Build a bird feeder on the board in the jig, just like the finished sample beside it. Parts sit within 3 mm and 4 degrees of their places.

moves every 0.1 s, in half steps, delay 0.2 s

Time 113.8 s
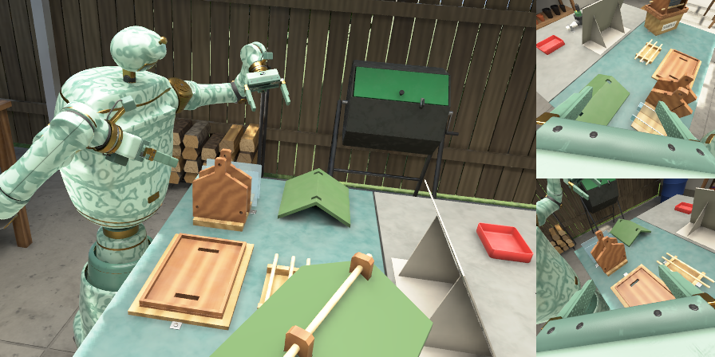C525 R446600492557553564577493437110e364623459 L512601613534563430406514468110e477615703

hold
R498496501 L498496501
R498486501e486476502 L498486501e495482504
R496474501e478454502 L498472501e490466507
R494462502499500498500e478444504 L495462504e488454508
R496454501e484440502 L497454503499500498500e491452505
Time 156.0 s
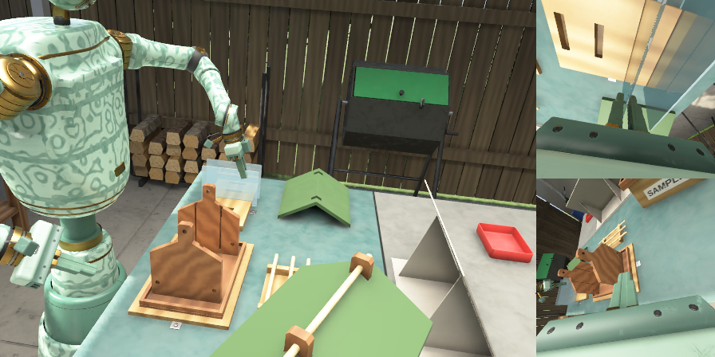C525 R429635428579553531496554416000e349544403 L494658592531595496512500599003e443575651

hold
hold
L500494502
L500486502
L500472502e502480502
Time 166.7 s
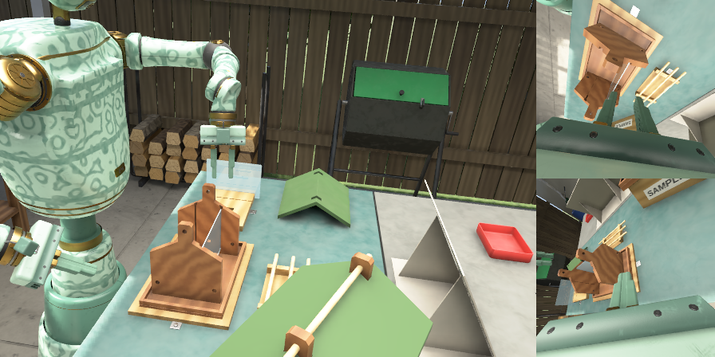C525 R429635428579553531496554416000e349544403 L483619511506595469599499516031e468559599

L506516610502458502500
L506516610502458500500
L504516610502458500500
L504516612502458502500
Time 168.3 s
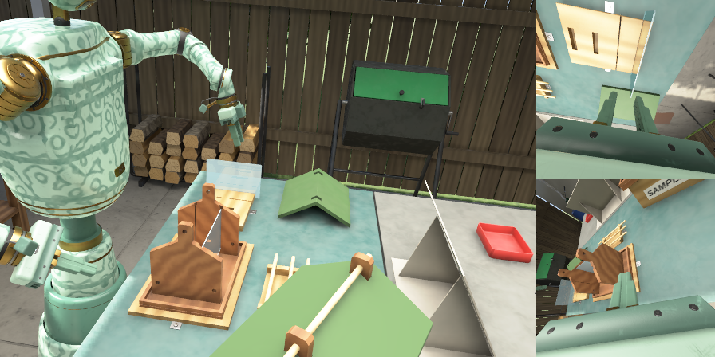C525 R428635428579553531496554416000e349544403 L488633605531595494517501598031e428562663

L510532498e514514490
L506520498e508508494
Le506500496
L500502500
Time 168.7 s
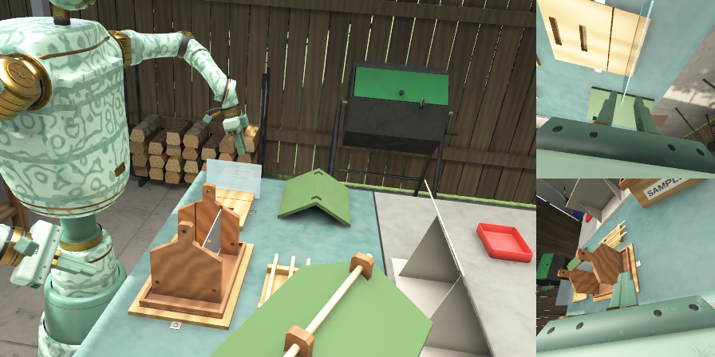C525 R429635428579553531496554416000e349544403 L491642608531595496512500599031e430564662

hold
hold
hold
L500504498
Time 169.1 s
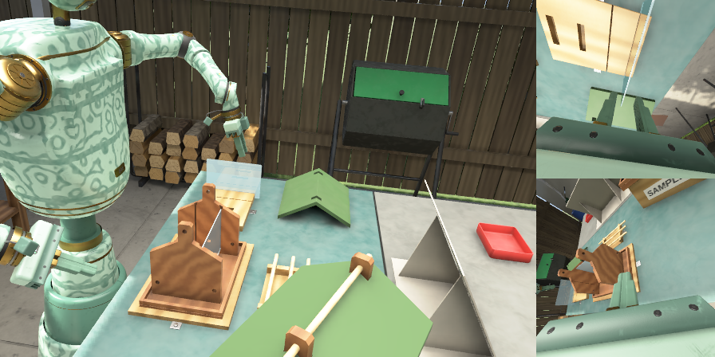C525 R429635428579553531496554416000e349544403 L491644608531595496512500599031e431564661

L504512498
L508524500
L512532500
L512538498
L512538498
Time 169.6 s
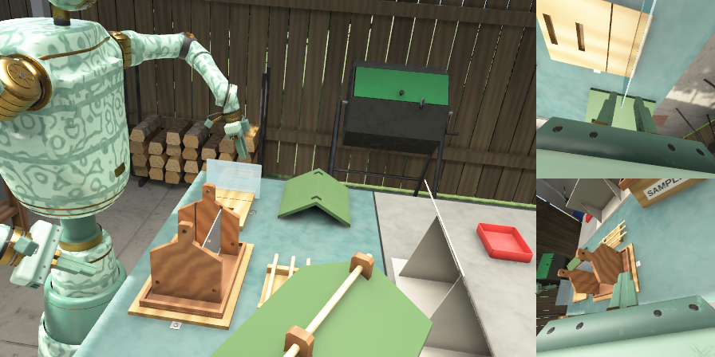C525 R429635428579553531496554416000e349544403 L492646608531595496512500599031e432565660

L510534500
L508528500
L506518498
L504510500
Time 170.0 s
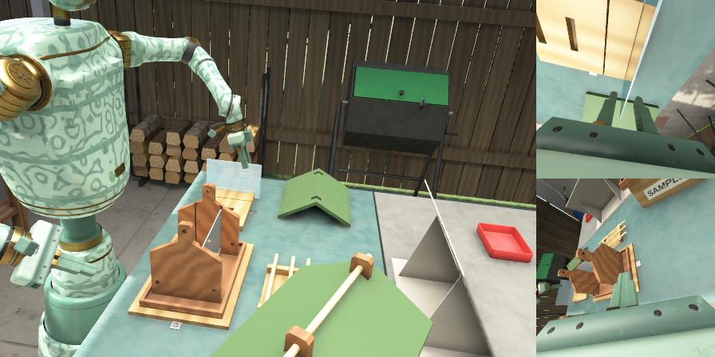C525 R429635428579553531496554416000e349544403 L495655607531595496512500599031e436568658

L502504500
hold
hold
L498498500500500500470
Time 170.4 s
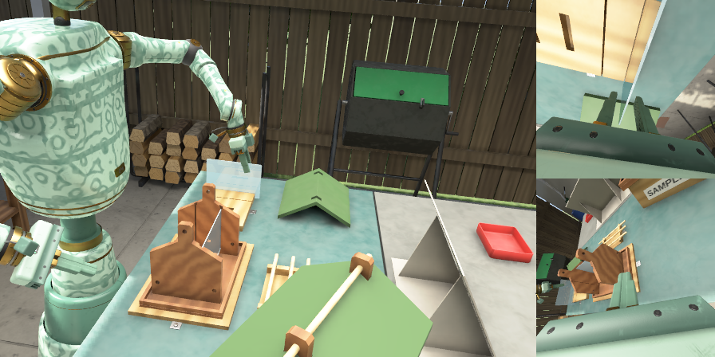C525 R429635428579553531496554416000e349544403 L496658607531595496512500599031e437570657

hold
L500500500
hold
hold
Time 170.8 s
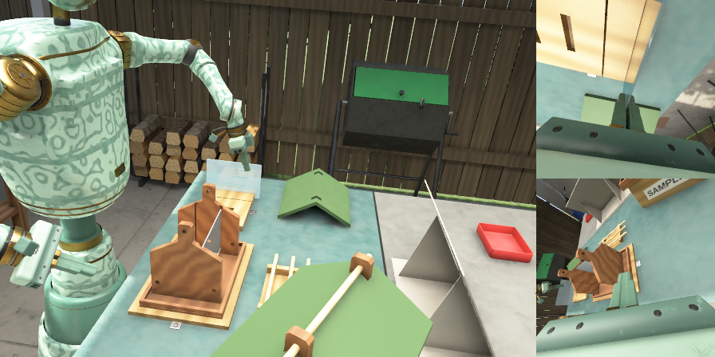C525 R429635428579553531496554416000e349544403 L496658607531595496513500599003e437570657

hold
L500494502
L500484502
L500470502
L500456500502502498500
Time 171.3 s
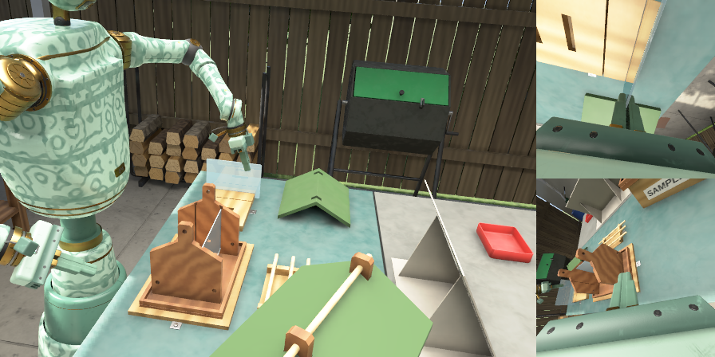C525 R429635428579553531496554416000e349544403 L496657607531595495513501599003e437570657

L498440490502506500500
L496424476502512500500
L495414462502518500500
L493408450500522500500
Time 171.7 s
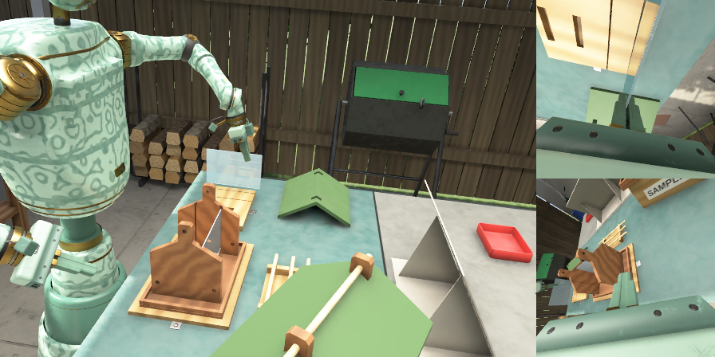C525 R429635428579553531496554416000e349544403 L495646606531595495516500599003e435566659

L485412440500530502500
L477422430500536502500e520466484
L467440422500544500500e522468482
L461454415500550500500
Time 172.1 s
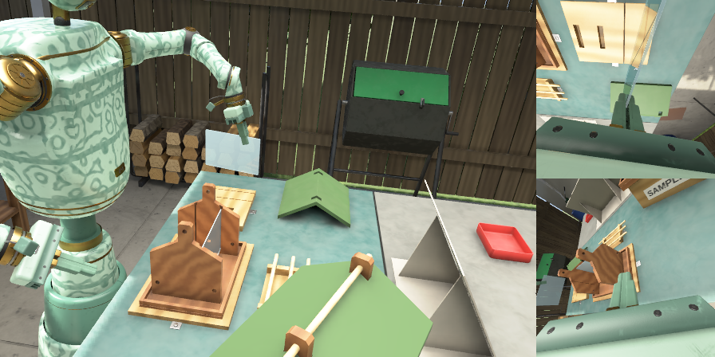C525 R429635428579553531496554416000e349544403 L493627594530595490534499594003e435560658

L453464411498554500500
L451466409498556500500
L449466411500558502500
L449468413500556502500
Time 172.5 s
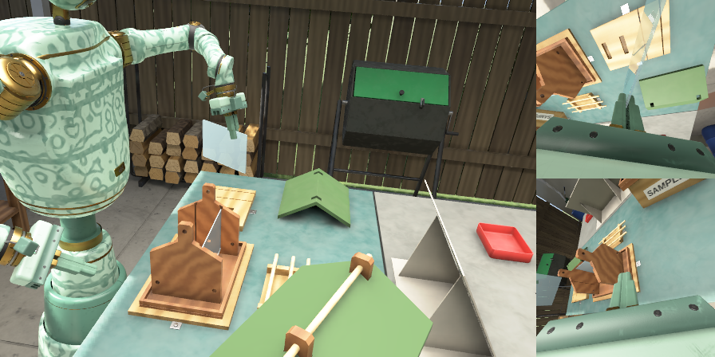C525 R429635428579553531496554416000e349544403 L484617575524595479567499574003e441555653

L449468411500556500500
L449468411500556500500
L453470411498552500500
L459474409498548502500
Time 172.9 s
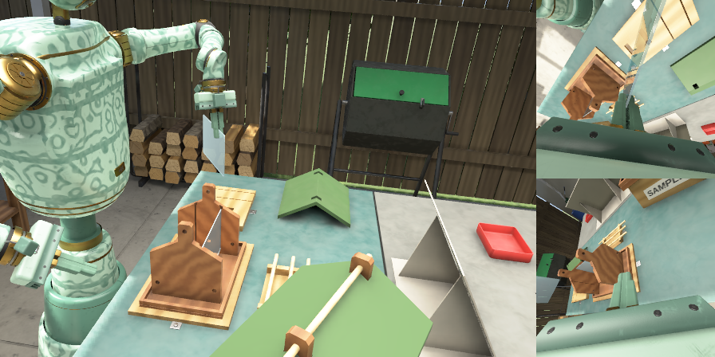C525 R429635428579553531496554416000e349544403 L474610556513595472592499539003e450551643

L465482403500540502500
L474488396500530500500
L482494392498522500500
L486498390498518500500
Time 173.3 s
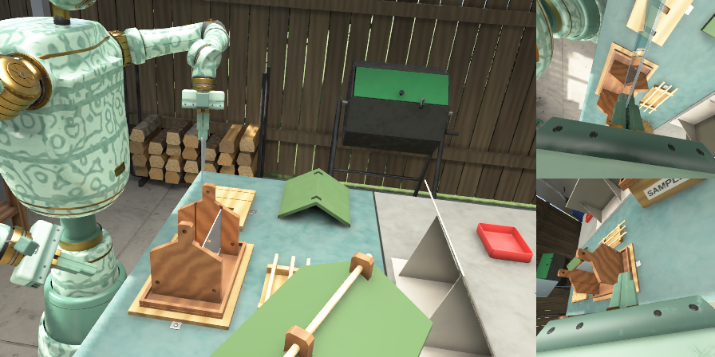C525 R429635428579553530496554416000e349544403 L465606535502595469600500506003e460548626

L488500390498516500500
L488500388498514498500
L490502388498510498500
L492504390500506498500
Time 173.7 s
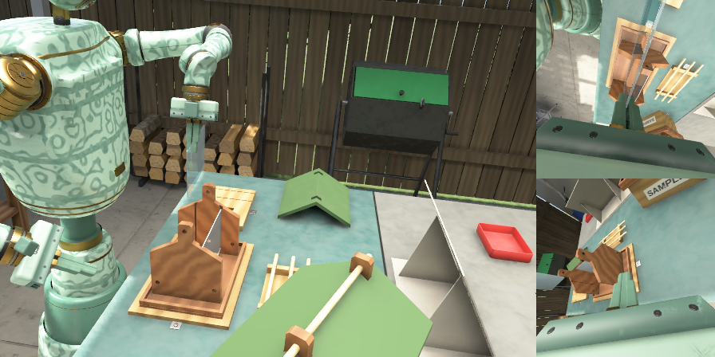C525 R429635428579553531496554416000e349544403 L462605510497595469600500492003e466548602

L493510398
L493516408
L497520434
L499522462498498500500
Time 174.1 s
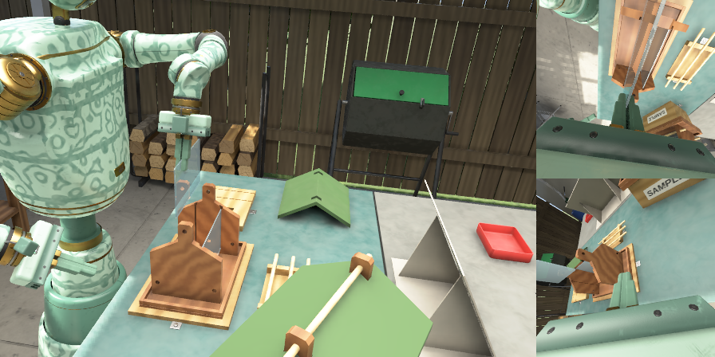C525 R429635428579553531496554416000e349544403 L460607486496595470599500487003e465550578

L502520486
L502514498
L500508502
hold
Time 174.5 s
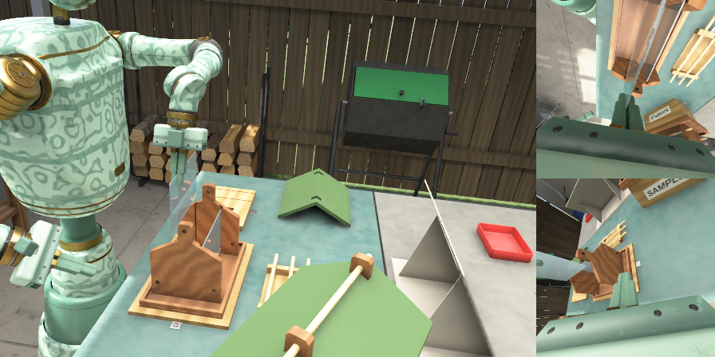C525 R429635428579553531496554416000e349544403 L460612479496595469599500488003e463554568

hold
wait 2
L500500500
L500504500
L500508500
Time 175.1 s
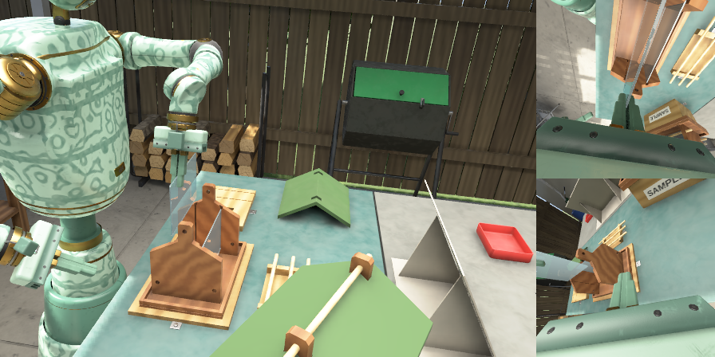C525 R429635428579553531496554416000e349544403 L460612479497595469599500488003e463555568

L500510502
L500508502
L500508502
L498508500
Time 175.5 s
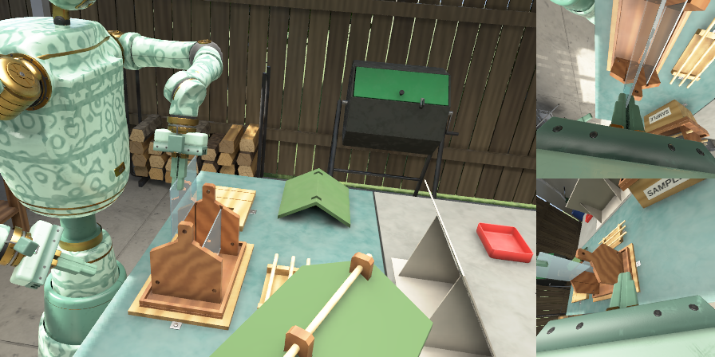C525 R429635428579553531496554416000e349544403 L460614479497595469599500488003e463556568

L498506500
L500506502
L500508502
L500510502
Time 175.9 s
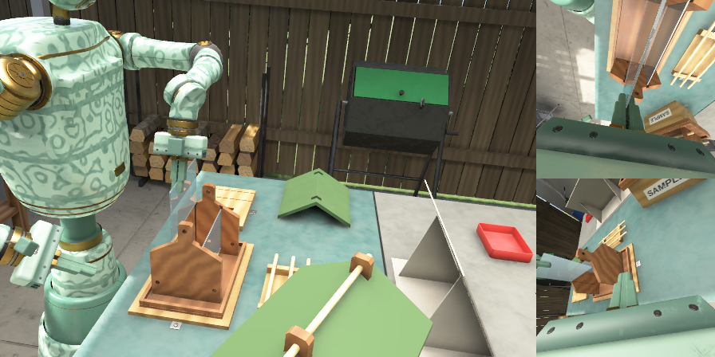C525 R429635428579553531496554416000e349544403 L460616479497595469599500488003e463557568

L500510500
L500508500
L500508500
L500510500
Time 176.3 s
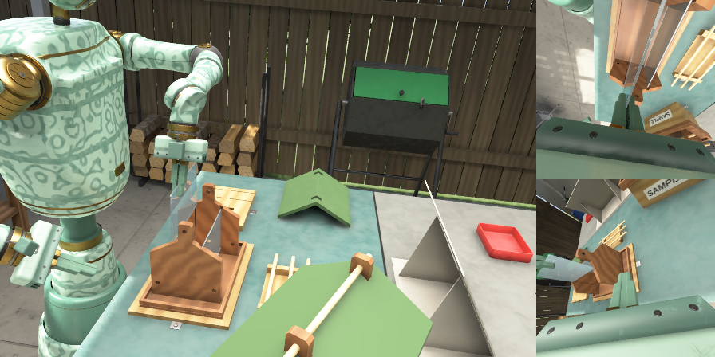C525 R429635428579553531496554416000e349544403 L460619479496595469599500488003e463559568

L500510500
L500506502
L500502502
hold
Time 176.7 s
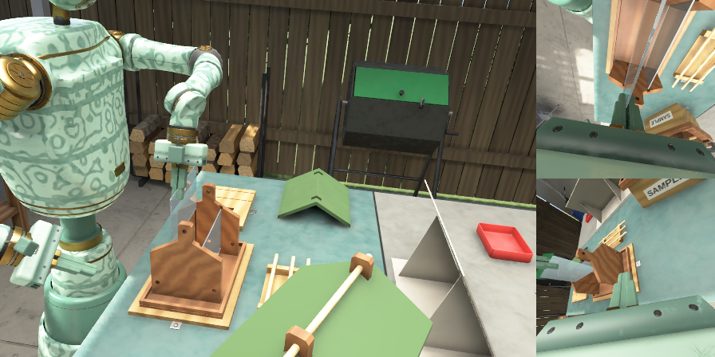C525 R429635428579553531496554416000e349544403 L460621479496595469599500488003e463560568

hold
L500506500
L500518500
L500532502
L500542502
